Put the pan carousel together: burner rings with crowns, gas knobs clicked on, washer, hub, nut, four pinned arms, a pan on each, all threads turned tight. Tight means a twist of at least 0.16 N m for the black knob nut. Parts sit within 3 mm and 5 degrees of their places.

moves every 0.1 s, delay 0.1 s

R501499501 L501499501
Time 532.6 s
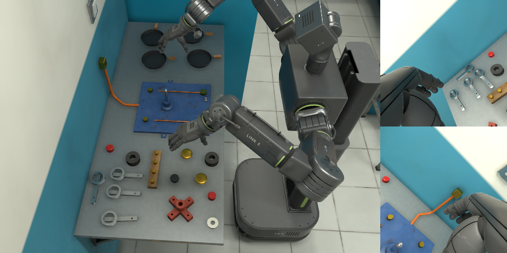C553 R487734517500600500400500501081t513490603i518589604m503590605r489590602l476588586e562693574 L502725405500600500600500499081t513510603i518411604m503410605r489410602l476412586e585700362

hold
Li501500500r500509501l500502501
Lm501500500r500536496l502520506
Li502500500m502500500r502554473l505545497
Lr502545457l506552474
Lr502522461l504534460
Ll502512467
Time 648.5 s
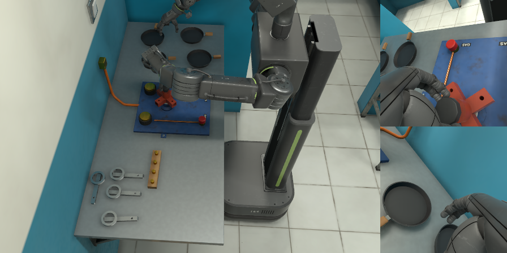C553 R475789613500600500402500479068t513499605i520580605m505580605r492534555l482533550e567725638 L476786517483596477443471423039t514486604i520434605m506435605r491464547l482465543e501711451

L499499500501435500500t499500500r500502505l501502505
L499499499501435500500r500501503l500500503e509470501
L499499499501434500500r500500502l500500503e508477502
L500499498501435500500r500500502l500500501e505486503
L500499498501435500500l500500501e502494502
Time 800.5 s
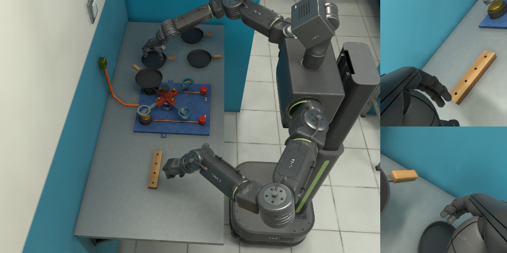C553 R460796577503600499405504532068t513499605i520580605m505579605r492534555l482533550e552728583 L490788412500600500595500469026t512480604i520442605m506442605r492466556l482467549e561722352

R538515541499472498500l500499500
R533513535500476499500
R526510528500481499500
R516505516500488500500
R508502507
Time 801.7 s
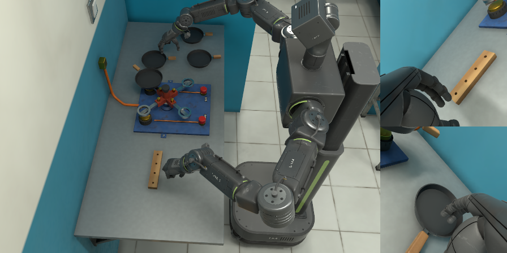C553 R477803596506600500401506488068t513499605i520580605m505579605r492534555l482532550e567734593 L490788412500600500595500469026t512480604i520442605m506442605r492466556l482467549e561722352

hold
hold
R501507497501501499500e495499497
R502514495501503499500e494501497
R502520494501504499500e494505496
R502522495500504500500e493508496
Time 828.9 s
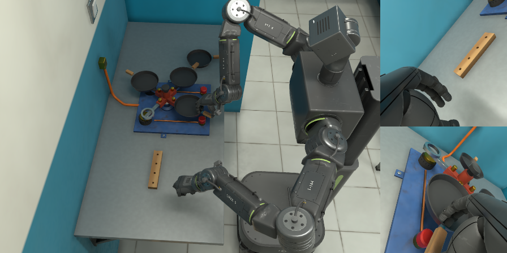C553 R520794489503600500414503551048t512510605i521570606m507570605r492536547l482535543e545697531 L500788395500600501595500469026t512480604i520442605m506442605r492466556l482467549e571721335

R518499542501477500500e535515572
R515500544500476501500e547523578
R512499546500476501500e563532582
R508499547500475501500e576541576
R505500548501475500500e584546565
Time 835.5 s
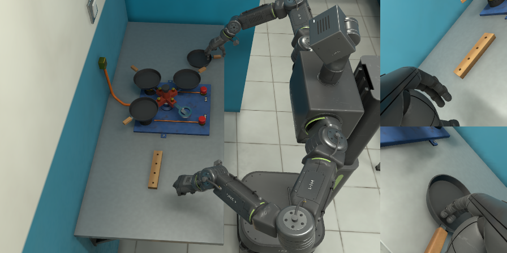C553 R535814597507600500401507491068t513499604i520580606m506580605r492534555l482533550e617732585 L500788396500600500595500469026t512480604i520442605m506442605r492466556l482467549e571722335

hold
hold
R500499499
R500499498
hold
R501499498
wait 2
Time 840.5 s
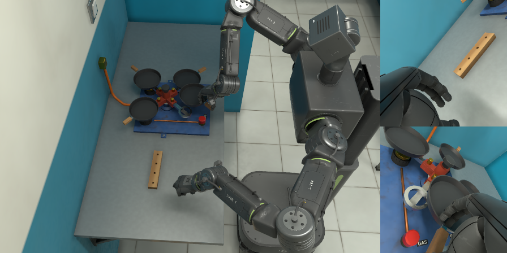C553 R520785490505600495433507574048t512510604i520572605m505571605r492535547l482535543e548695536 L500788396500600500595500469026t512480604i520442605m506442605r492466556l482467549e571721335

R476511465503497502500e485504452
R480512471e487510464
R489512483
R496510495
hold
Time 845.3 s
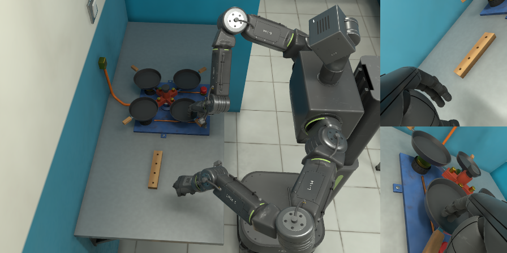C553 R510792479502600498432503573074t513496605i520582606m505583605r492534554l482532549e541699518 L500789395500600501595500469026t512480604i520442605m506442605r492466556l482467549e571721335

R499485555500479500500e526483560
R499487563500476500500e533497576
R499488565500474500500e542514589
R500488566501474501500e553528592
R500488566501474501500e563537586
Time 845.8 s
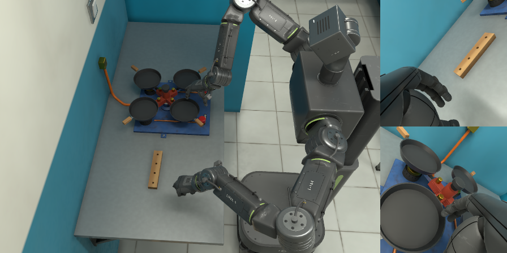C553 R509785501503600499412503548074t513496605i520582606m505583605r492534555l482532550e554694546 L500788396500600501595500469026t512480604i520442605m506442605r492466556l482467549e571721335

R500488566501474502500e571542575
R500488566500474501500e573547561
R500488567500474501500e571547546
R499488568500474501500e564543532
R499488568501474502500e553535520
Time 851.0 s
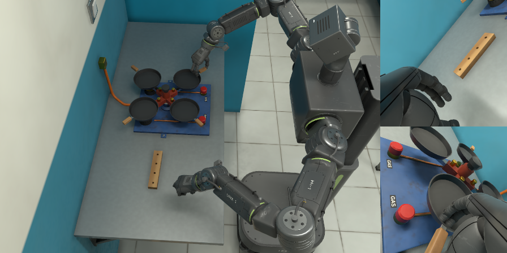C553 R515795552505600504423507437049t513508605i520570605m505569605r492533551l482533546e598726584 L500788396500600500595500469026t512480604i520442605m506442605r492466556l482467549e571721335

R502496498500501500500r500501498l500500498
R504496495500503500500
R506497493500505500500
R508498491500506500500
R507499492r499501499l500501500
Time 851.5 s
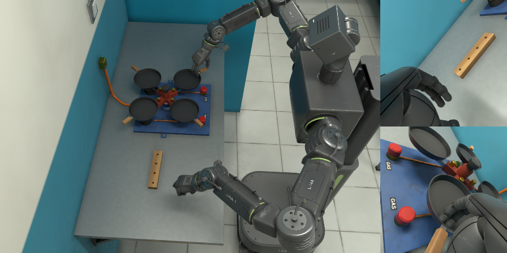C553 R516794551506600504421507439048t513508605i520570605m505569605r492534548l482534543e599726584 L500788396500600500595500469026t512480604i520442605m506442605r492466556l482467549e571721335

hold
R502498497499501501500
R501498499
hold
hold
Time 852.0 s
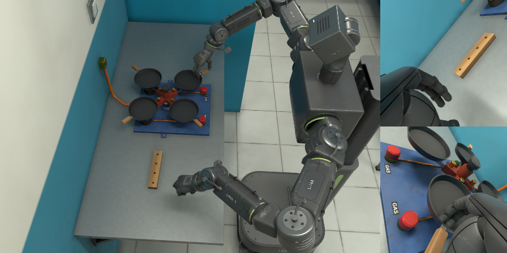C553 R517794549506600504418507443048t513508605i520570605m505569605r491535547l482535543e600726584 L500788396500600500595500469026t512480604i520442605m506442605r492466556l482467549e571721335

hold
hold
R502499500
hold
R502499500
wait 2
R500499502500497500500
R498499504500495500500
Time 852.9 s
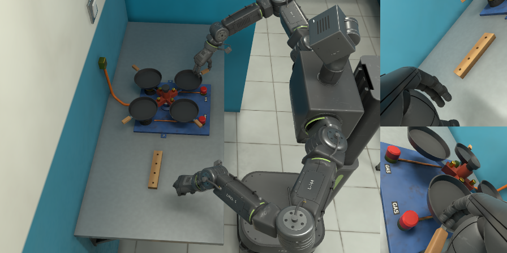C553 R518794549505600504418507443048t513508605i520570605m505569605r491535547l482535543e601727584 L500788396500600500595500469026t512480604i520442605m506442605r492466556l482467549e571721335

R496499505500493500500
R495499506500492500500
R495499505500493501500
R496499504500494501500
R498501502
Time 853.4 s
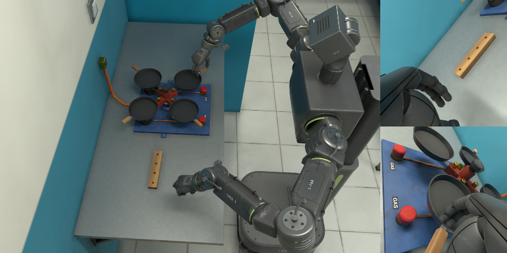C553 R515795552505600504425507434048t513508605i520570605m505569605r491535547l482535543e598726584 L500788396500600500595500469026t512480604i520442605m506442605r492466556l482467549e571721335

R500502500
R501502500
hold
hold
hold
R501497500
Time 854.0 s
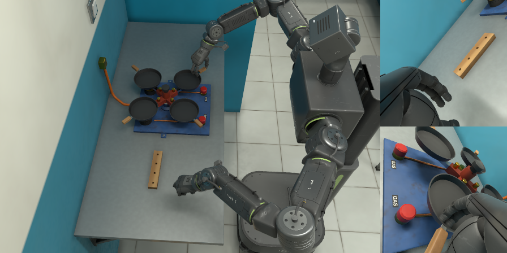C553 R515795552505600504426506433049t513508605i520570605m505569605r491535547l482535543e597726584 L500788396500600500595500469026t512480604i520442605m506442605r492466556l482467549e571721335

R502496499
R503496497500502500500
R505497495500504500500
R506497493500505500500
R506498493500504500500
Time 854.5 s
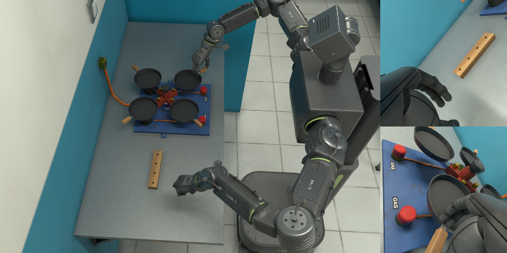C553 R516795551505600504424507435049t513508605i520570605m505569605r491535547l482535543e598726584 L500788396500600500595500469026t512480604i520442605m506442605r492466556l482467549e571721335

R505498495
hold
hold
hold
R502499498499501501500
hold
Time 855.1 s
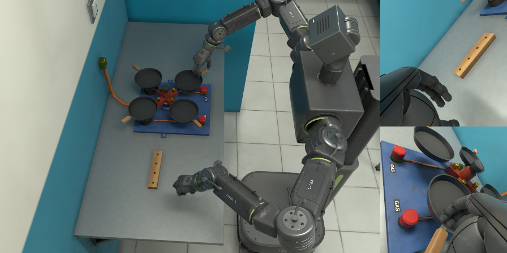C553 R517794550506600504422507437048t513508605i520570605m505569605r491535547l482535543e599726584 L500788396500600500595500469026t512480604i520442605m506442605r492466556l482467549e571721335

R502499498500501500500
R501499499500500500500
R500498501500499500500
R498497502500497500500
R497497503500497500500
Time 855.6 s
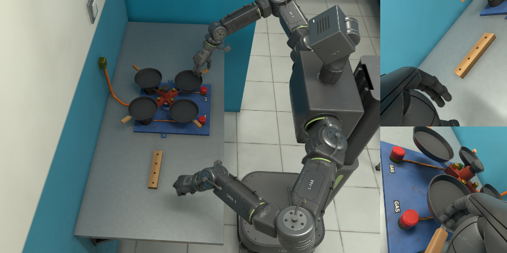C553 R517794550506600504422507438048t513508605i520570605m505569605r491535547l482535543e599726584 L500788396500600500595500469026t512480604i520442605m506442605r492466556l482467549e571721335

R497498504500496501500
R497499504
R497499503500497501500
R499500502
R500502501
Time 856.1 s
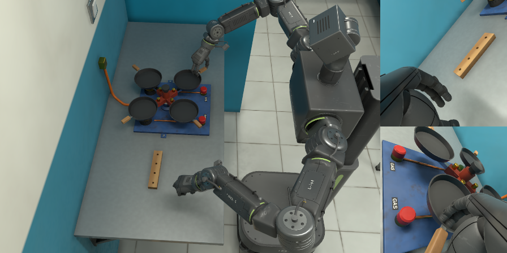C553 R515794551505600505425507434048t513508605i520570605m505569605r491535547l482535543e598726584 L500788396500600500595500469026t512480604i520442605m506442605r492466556l482467549e571721335

R501503500
R501502499
R501501499
hold
hold
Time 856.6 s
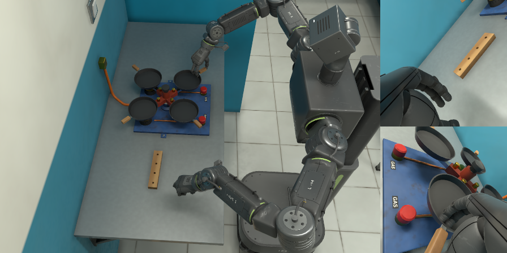C553 R515795552505600504426506434049t513508605i520570605m505569605r491535547l482535543e597726584 L500788396500600500595500469026t512480604i520442605m506442605r492466556l482467549e571721335

hold
R501498500
R501497500
R500497501
hold
R500500501
R500501500
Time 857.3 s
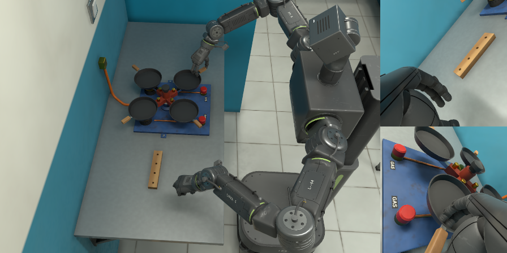C553 R515795552505600504426507434049t513508605i520569605m505569605r491535547l482535543e597726584 L500788396500600500595500469026t512480604i520442605m506442605r492466556l482467549e571721335

hold
hold
R501500500
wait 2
Rt500520497i499489499m500490498
Rt500499500i500499500m500499500
Ri500501500m500501500
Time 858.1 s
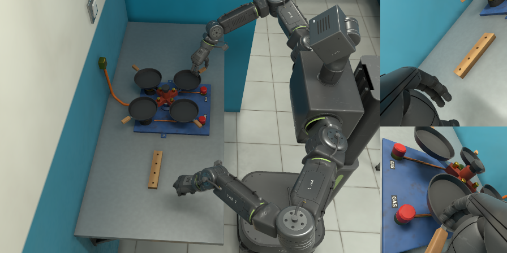C553 R515795552505600504426506433049t513508605i520570605m505569605r491535547l482535543e597726584 L500788396500600500595500469026t512480604i520442605m506442605r492466556l482467549e571721335

Rt500499500i500502500m500502500
Rt501500500i500503500m500503500
Rt500499500i500503500m500503500
Rt500492499i500508500m500508500r500499503l500499501
Rt500492500i500509500m500509500l500499504
Rt500494500i500506500m500506500r500498504
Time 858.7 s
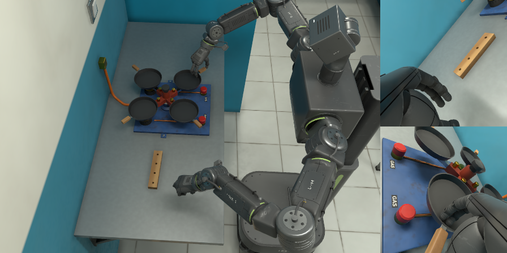C553 R515795552505600504426506434063t513501604i520576605m505576605r491535549l482534544e597726584 L500788396500600500595500469026t512480604i520442605m506442605r492466556l482467549e571721335

Rt500499500i500501500m500503500r500500505
R501494498500501500500r500500504
R501483496500502499500m500501500l500500501
R500478488500507499500t500501500m500500499r500500502l500500501
R499482475500515499500m500499500l500500501
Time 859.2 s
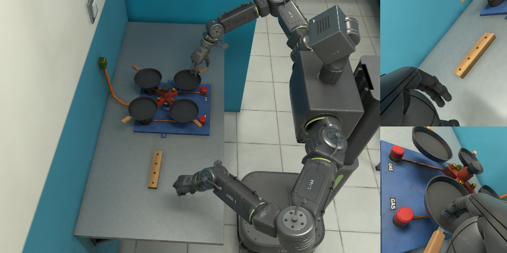C553 R515792551505600504424507435069t513498604i520580605m505580605r492534554l482534547e597726584 L500788396500600500595500469026t512480604i520442605m506442605r492466556l482467549e571721335

R498489462500523500500l500500501
R498493451500529500500l500500501
R497494446500533501500
R497495443500534501500
R496495443499535501500e450488481
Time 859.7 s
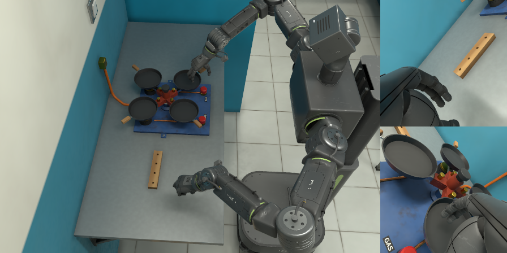C553 R514788533508600503405508469068t513499604i520580605m505579605r492534555l482534549e593724583 L500788396500600500595500469026t512480604i520442605m506442605r492466556l482467549e571721335

R496495443499535501500l501500501e442487474
R496495443499536501500e436488465
R497495443499536501500e433486454
R497495442499535501500l500499501e433478442
R497495443500535501500e437469431
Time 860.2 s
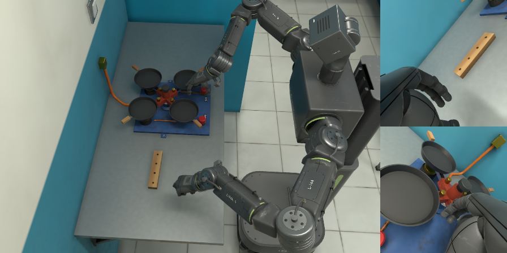C553 R512786507507600498403508522068t513499604i520579605m505579605r492534555l482534550e567718570 L500789396500600500595500469026t512480604i520442605m506442605r492466556l482467549e571721335

R497496444500535500500e445464421
R498495445500535500500e455465412
R498495449500532501500e469467418
R499496457500526501500e480477428
R500497470500518500500e490485450
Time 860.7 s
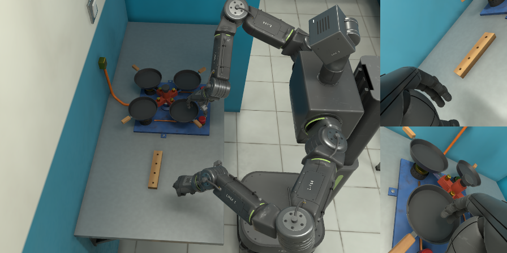C553 R510784483505600495427507568068t513499604i520579605m505579605r492534555l482533550e544704536 L500789395500600500595500469026t512480604i520442605m506442605r492466556l482467549e571721335

hold
R501499496
hold
hold
hold
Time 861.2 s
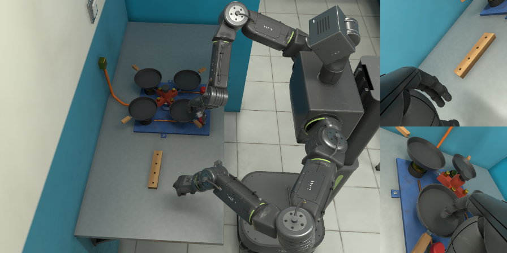C553 R510784477505600495435507576068t513499604i520579605m505579605r492534555l482533550e542700523 L500788396500600500595500469026t512480604i520442605m506442605r492466556l482467549e571721335

hold
hold
R500500502
hold
hold
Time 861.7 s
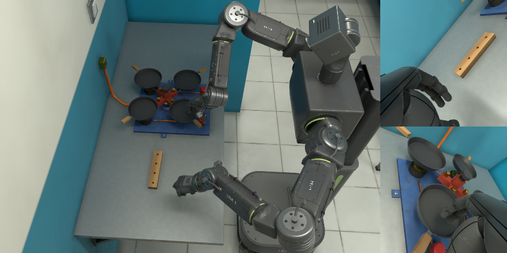C553 R510784477505600495435507576068t513499604i520579605m505579605r492534555l482533550e542700523 L500788395500600501595500469026t512480604i520442605m506442605r492466556l482467549e571721335

hold
R501508501500501501500e498501493
R500516502500502501500e497501486
R500521502e496504487
R500521502e496507492
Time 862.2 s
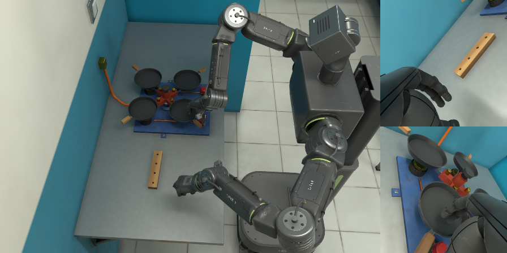C553 R509788477504600495436507577068t513499604i520579605m505579605r492534555l482533550e541700522 L500788395500600500595500469026t512480604i520442605m506442605r492466556l482467549e571721335

R501519501
R501516501
R501510501
hold
hold
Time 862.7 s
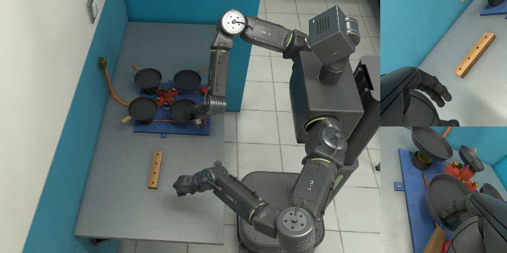C553 R509795477504600495436507577068t513499604i520579605m505579605r492534555l482533550e540704519 L500788396500600500595500469026t512480604i520442605m506442605r492466556l482467549e571721335

hold
Rt500504500i500496500m500497500
Rt500510500i500491500m500492500
Rt500513500i500487500m500488500
Rt500513500i500487500m500488500
Rt500503500i500499500m500500499
Rt501517499i499494500m500495499r500500499l500500498
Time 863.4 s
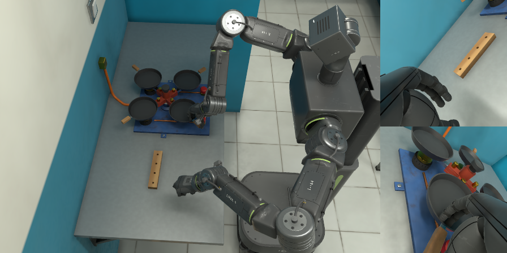C553 R509795477504600495436507577051t513507604i520570605m505570606r492534555l482533550e540704519 L500789395500600501595500469026t512480604i520442605m506442605r492466556l482467549e571721335

Rt502532494i499487499m499489497r500500497l501500498
Rt503538490i499482497m499483496
Ri499481497l501500498
Rt503537489i499478496m500480495r500500498l501500498
Rr500500498
Rr500500498l500500498
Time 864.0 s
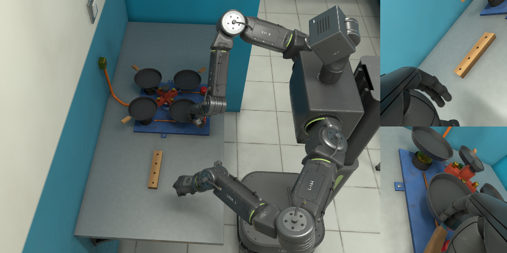C553 R509795477504600495436507577049t513510605i520570605m506571605r492534552l483533547e540704519 L500788395500600501595500469026t512480604i520442605m506442605r492466556l482467549e571721335

Rt503538488r500500498l500500498
hold
R501499501m498481495r500500498l500500498
R501497501
R501496501
R502496502
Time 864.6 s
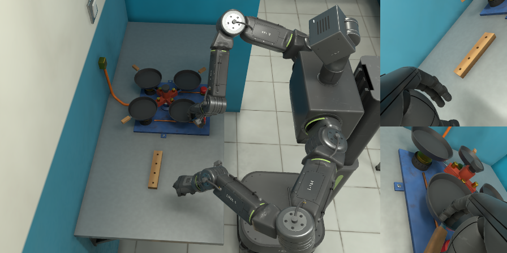C553 R509795477504600495436507577048t512509605i520570605m506571605r492533549l482533544e540704519 L500789395500600501595500469026t512480604i520442605m506442605r492466556l482467549e571721335

R504496503500499500500t504538488r500501499l500501499
R505497503500498500500
R506498503500497500500
R505500503
R504500503r500501499l500501500
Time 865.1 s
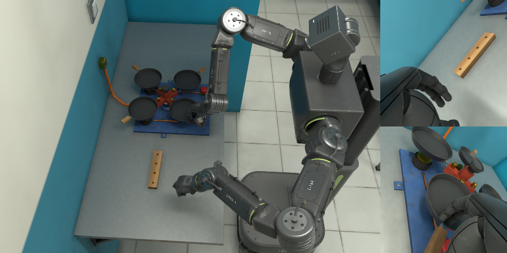C553 R510794478505600494434507575048t512510604i520570605m506571605r492534548l482534543e540703520 L500788395500600501595500469026t512480604i520442605m506442605r492466556l482467549e571721335

R503501502
R502502501
R501502501
R501502501r499501500
hold
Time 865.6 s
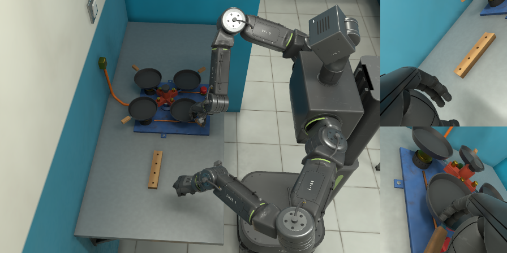C553 R511795478505600495434507575049t512509604i520570605m505571605r492535547l482535543e540703521 L500788395500600501595500469026t512480604i520442605m506442605r492466556l482467549e571721335

hold
hold
R500500500
R499500499500501500500
hold
hold
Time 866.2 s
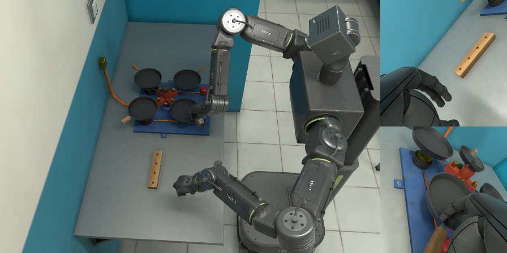C553 R511795478504600495434507575049t513509604i520570605m505571605r491536547l482535543e540703520 L500788395500600501595500469026t512480604i520442605m506442605r492466556l482467549e571721335

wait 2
Rt502520497i499489499m500490498
Rt501500500i500500501m500499500
Rt500499500i500501500m500501500
Rt500499500i500502500m500502500
Rt500499500i500502500m500502500
Rt500499500i500503500m500503500
Rt500491499i500508500m500508500r500500501l500500501
Rt500488500i500512500m500513500r500498505l501498503
